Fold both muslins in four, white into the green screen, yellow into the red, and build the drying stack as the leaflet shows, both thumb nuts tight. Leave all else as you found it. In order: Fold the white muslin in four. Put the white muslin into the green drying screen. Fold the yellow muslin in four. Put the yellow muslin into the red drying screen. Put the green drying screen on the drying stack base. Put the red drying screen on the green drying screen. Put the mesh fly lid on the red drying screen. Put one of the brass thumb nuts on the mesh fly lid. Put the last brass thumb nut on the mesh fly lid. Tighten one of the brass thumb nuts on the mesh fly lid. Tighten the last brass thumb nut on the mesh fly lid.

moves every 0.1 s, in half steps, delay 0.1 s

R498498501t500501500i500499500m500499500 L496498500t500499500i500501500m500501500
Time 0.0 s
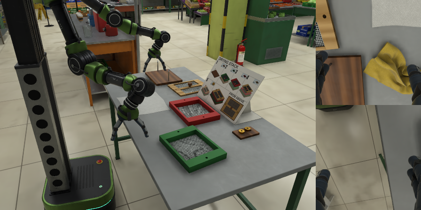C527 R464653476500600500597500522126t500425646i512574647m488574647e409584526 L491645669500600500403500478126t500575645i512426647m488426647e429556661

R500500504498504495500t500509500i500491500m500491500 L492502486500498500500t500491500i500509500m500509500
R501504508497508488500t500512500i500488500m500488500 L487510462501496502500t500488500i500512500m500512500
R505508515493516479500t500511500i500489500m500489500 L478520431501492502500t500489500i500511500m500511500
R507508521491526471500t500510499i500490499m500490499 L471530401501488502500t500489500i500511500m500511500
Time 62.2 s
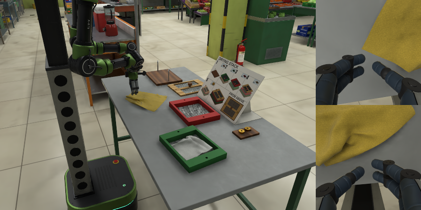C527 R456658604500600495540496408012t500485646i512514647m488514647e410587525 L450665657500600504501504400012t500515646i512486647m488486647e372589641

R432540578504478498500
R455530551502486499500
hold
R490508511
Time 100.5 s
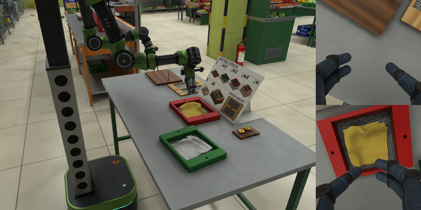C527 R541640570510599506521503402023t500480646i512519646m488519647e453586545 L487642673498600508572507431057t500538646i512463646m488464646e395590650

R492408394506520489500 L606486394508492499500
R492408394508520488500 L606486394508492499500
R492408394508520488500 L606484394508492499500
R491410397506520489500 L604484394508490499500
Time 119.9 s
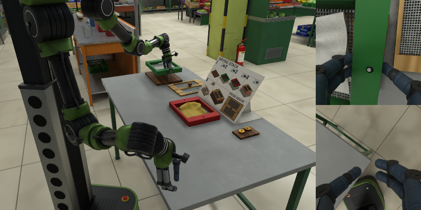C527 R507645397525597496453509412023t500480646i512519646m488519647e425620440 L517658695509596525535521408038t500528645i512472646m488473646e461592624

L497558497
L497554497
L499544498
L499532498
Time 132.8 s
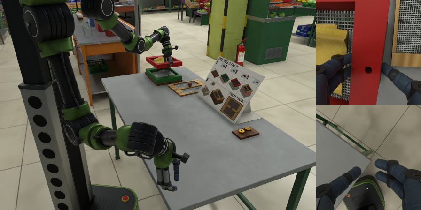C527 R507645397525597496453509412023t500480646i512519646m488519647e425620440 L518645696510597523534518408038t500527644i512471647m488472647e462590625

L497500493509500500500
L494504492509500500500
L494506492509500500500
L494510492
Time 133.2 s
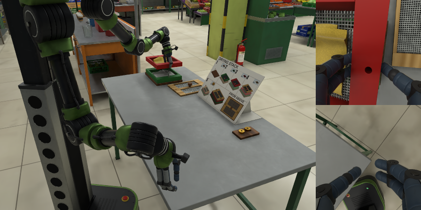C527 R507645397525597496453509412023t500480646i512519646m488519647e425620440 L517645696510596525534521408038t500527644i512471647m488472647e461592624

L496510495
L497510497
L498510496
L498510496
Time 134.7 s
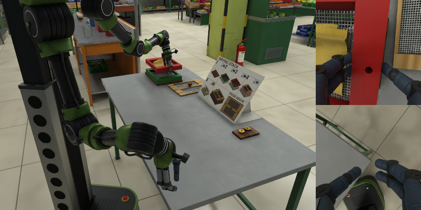C527 R507645397525597496453509412023t500480646i512519646m488519647e425620440 L517651695510596526534522408038t500527644i512471647m488472647e460594623

hold
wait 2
L497500499
L497506499
L496512500
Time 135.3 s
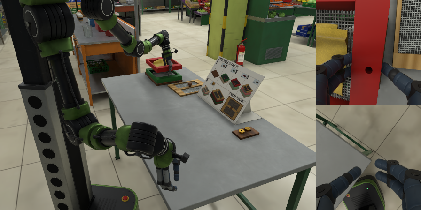C527 R507645397525597496453509412023t500480646i512519646m488519647e425620440 L517651695510596526534522408038t500527644i512471647m488472647e460594622

L496514500
L497510499
hold
hold
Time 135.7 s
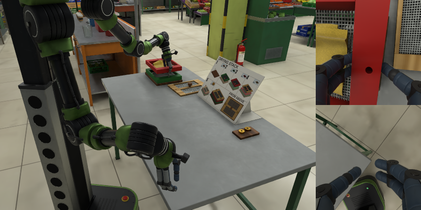C527 R507645397525597496453509412023t500480646i512519646m488519647e425620440 L517654695510596526534522408038t500527644i512471647m488472647e460594622

hold
hold
L497514497
L497532497
L497544497
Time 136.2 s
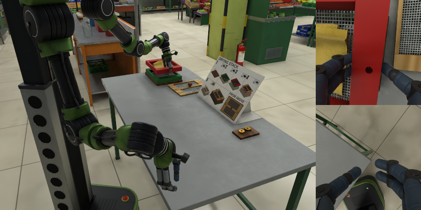C527 R507645397525597496453509412023t500480646i512519646m488519647e425620440 L517654695510596526534522408038t500528644i512471647m488472647e460594622

L497542499
L497534499
L497524499
L498514496
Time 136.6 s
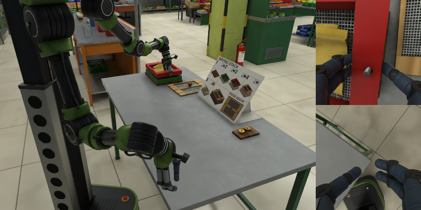C527 R507645397525597496453509412023t500480646i512519646m488519647e425620440 L517662695510596526534522408038t500528644i512471647m488472647e461593623

hold
hold
hold
hold
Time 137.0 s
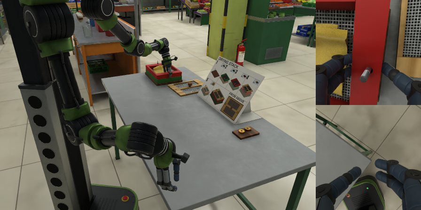C527 R507645397525597496453509412023t500480646i512519646m488519647e425620440 L517664695510596526534522408038t500528644i512472647m488472646e461593623

L497496499500500500500t500484496i500518494m500518494
Lt500494499i500506498m500506498
Lt500501500i500499500m500499500
Lt500502500i500498500m500498500
Lt500503500i500497500m500497500
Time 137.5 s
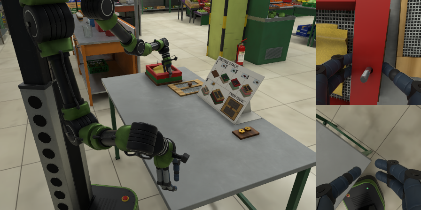C527 R507645397525597496453509412023t500480646i512519646m488519647e425620440 L517664695510596526534521408042t500530645i512470647m488471647e461592624

Lt500503500i500496500m500496500
Lt500508500i500493500m500493500
Lt500506501i500495500
hold
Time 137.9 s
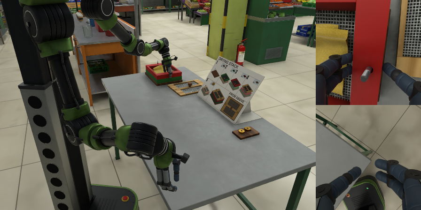C527 R507645397525597496453509412023t500480646i512519646m488519647e425620440 L517664695510596526534522408052t500535645i512465647m488466647e461593623

hold
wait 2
L497492499
L497470499
L497442499
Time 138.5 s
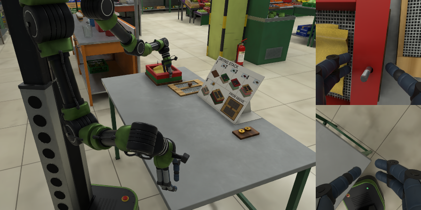C527 R507645397525597496453509412023t500480646i512519646m488519647e425620440 L517663695510596526534522408057t500538645i512463647m488463647e461593623

L499410498
L501396493t500496500i500504500m500504500
L513412461498500501500i500503500m500503500
L527442427495502502500t500487498i500510499m500510499
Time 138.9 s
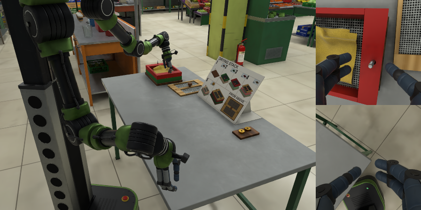C527 R507645397525597496453509412023t500480646i512519646m488519647e425620440 L517651695510596527534522409054t500536646i512465647m488465647e460594622

L541478392493504503500t500497500i500503500m500502500
L549500375491506504500t500489498i500509499m500509499
L553514364491506504500t500504501i500498500m500498500
L553518363491506504500
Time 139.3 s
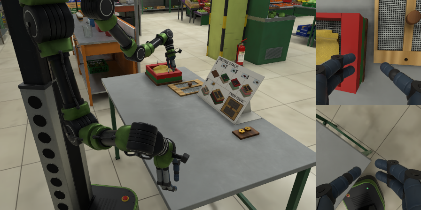C527 R507645397525597496453509412023t500480646i512519646m488519647e425620440 L524647679509597523532519407038t500527644i512472646m488472646e461599615

L554520362491506504500t500507501
L554520362491506504500
L554520362491506504500
L554520362488506503500
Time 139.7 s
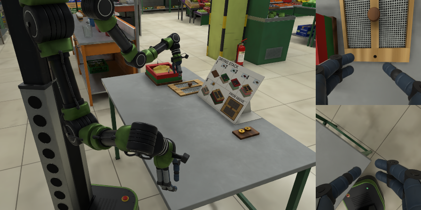C527 R507645397525597496453509412023t500480646i512519646m488519647e425620440 L533650657507598518528516405047t500533645i512469646m488468646e463605604

L554520362488506503500
L554520362488506503500
L554520362491506504500
L554520362491506504500
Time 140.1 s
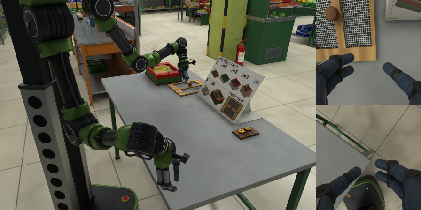C527 R507645397525597496453509412023t500480646i512519646m488519647e425620440 L543654633505599512525510404048t500533645i512468646m488468646e466608593

L554520362491506504500
L554522362488506503500
L554522362488506503500
L554522362490506502500
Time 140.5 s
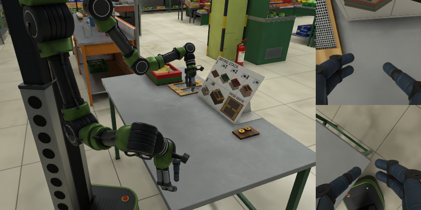C527 R507645397525597496453509412023t500480646i512519646m488519647e425620440 L550657614503600508522507403048t500533645i512468646m488468646e468609588

L554520362491506504500
L553520364491506504500
L547516380490506502500
L538514400492504501500
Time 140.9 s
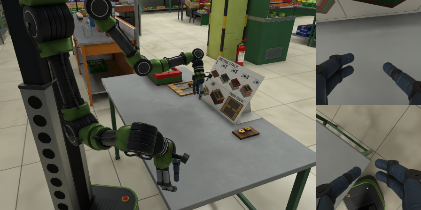C527 R507645397525597496453509412023t500480646i512519646m488519647e425620440 L559661592501600503518503402048t500533645i512468646m488468646e473608581

L525508434
hold
hold
hold
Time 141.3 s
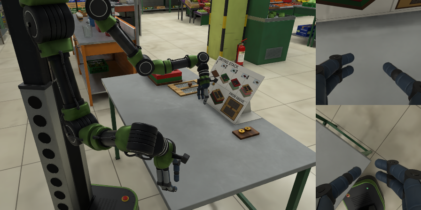C527 R507645397525597496453509412023t500480646i512519646m488519647e425620440 L564663582500600500517500401048t500533645i512468646m488468646e477606578

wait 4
L496500502
hold
hold
L498500501 B500503502
B500513510
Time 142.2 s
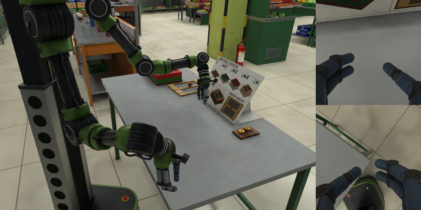C527 R507645397525597496453509412023t500480646i512519646m488519647e425620440 L563663582500600500517500401048t500533645i512468646m488468646e476606578

L499500503 B499527520
B498540530
B498550537
B497557542
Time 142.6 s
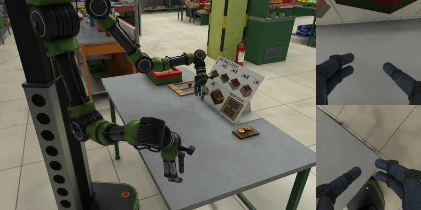C527 R516646416526597498459509409023t500480646i512519646m488519647e432620458 L560663605500600500524500403048t500533645i512468646m488468646e472606600

B497559543
B497557542
B497551538
B498541532
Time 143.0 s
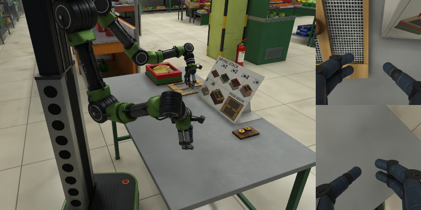C527 R528645454526597500470508405023t500480646i512519646m488519647e439620481 L550663646500600499534499406048t500533645i512468646m488468646e465606625

B499529523
B500515512
hold
hold
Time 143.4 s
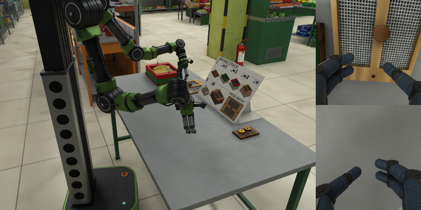C527 R533645477526597502477508403023t500480646i512519646m488519647e443620497 L542663670501600499541499409048t500533645i512468646m488468646e458606643

hold
hold
hold
hold
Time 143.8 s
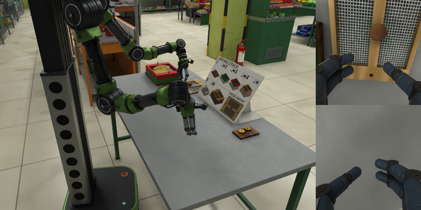C527 R533645475526597503477509403023t500480646i512519646m488519647e443620497 L542663668500600500541500409048t500533645i512468646m488468646e458606643

hold
hold
hold
hold
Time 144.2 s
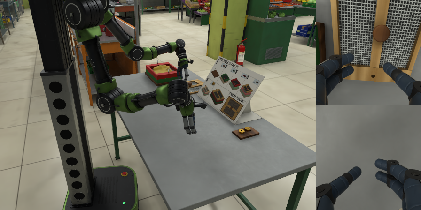C527 R533645476526597502477509403023t500480646i512519646m488519647e443620497 L542663669500600500541500409048t500533645i512468646m488468646e458606643

hold
hold
L525500502
L552500503
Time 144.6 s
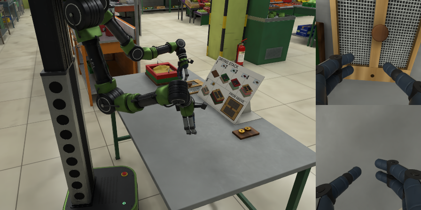C527 R533645475526597503477509403023t500480646i512519646m488519647e443620497 L542663669500600500541500409048t500533645i512468646m488468646e458606643

L575498502
L580498502
L559498500
hold
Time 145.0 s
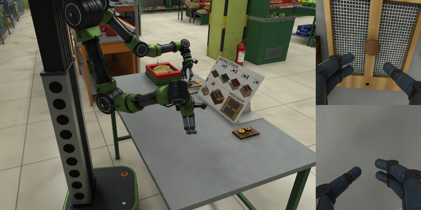C527 R533645475526597503477509403023t500480646i512519646m488519647e443620497 L551663669500600500541500409048t500533645i512468646m488468646e467599646

hold
hold
hold
hold
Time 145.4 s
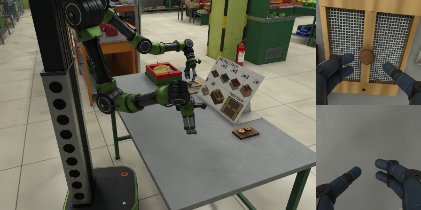C527 R533645475526597503477509403023t500480646i512519646m488519647e443620497 L556663669500600500541500409048t500533645i512468646m488468646e471595647

L496524502
L495546502
L493558503
L495552502
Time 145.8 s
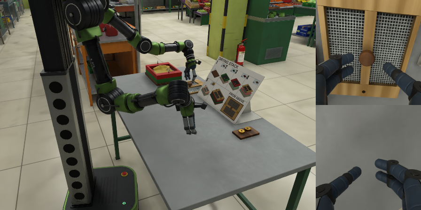C527 R533645475526597503477509403023t500480646i512519646m488519647e443620497 L556666669500600500541500409048t500533645i512468646m488468646e472595647

L494534501
L496518500
hold
Lt500496500i500504500m500503500
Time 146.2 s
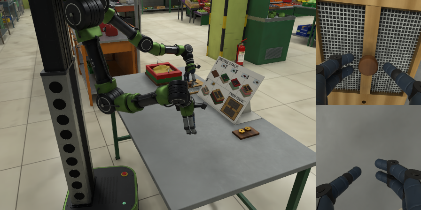C527 R533645475526597503477509403023t500480646i512519646m488519647e443620497 L555673670500600500541500409048t500533645i512468646m488468646e473593648

Lt500488500i500512500m500511500
Lt500488500
Lt500489500i500510500m500511500
Lt500494498i500504499m500504499
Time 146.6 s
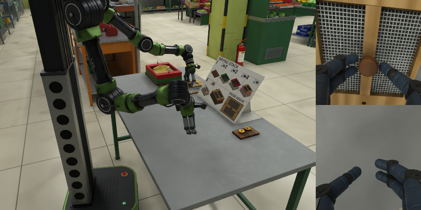C527 R533645475526597503477509403023t500480646i512519646m488519647e443620497 L555673670500600500541500409028t500523646i512478646m488477646e473593648

Lt500487494i500510496m500509497
Lt500479489i500517493m500514494
Lt500479490i500518493m500515494
Lt500482493i500517494m500513496
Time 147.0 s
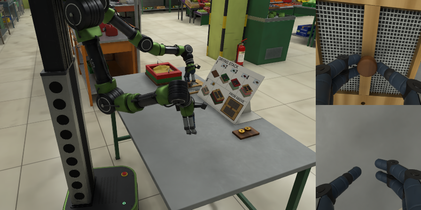C527 R533645475526597503477509403023t500480646i512519646m488519647e443620497 L555674670500600500541500409022t500519643i512479646m488481645e473593648

Lt500487496i500513496m500509498
Lm500509497
Lt500487495
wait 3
L497494499
hold
hold
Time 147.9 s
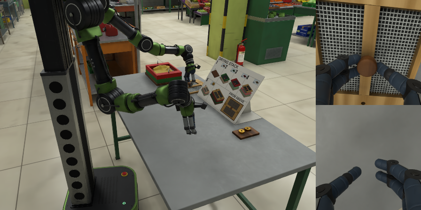C527 R533645475526597503477509403023t500480646i512519646m488519647e443620497 L555673670500600500541500409022t500520644i512479646m488481645e473593648

hold
L497488499
L497474499
L497446499
L497418499
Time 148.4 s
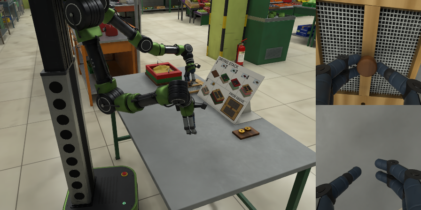C527 R533645475526597503477509403023t500480646i512519646m488519647e443620497 L555671670500600500541500409022t500519644i512479646m488481645e473594648

L496396500t500486495i500515495m500510497
L493384503t500483493i500517494m500512496
L486380513500492500500t500481492i500519493m500514495
L475382522500482500500t500480491i500520492m500515494
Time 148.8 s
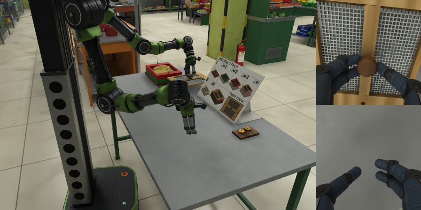C527 R533645475526597503477509403023t500480646i512519646m488519647e443620497 L555656670501600500541500409022t500519644i512479646m488481645e470597647

L462398539500470500500t500478491i500522492m500517494
L451418548500464500500
L447446552499458503500
L447466554499454503500
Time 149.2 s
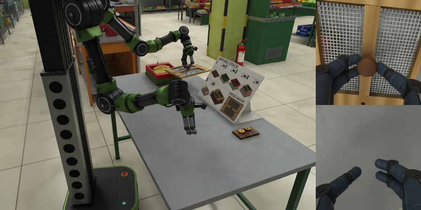C527 R533645475526597503477509403023t500480646i512519646m488519647e443620497 L549641676501600500554500416021t500519644i512480646m488482645e466600648

L447482554498452501500
L448490556500450500500
L445496558500450500500
L443496558500450500500t500479492i500521492m500515495
